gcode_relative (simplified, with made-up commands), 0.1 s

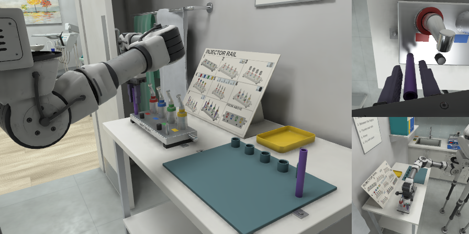R 672 411 89, 0 0 -100, 12 -99 0, 28. Base. Camera 155 -544 370, 57 76 -32, 79 -61 -5

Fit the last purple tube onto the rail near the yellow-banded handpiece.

G91 G1 X-0.4 Y-0.3 Z13.2
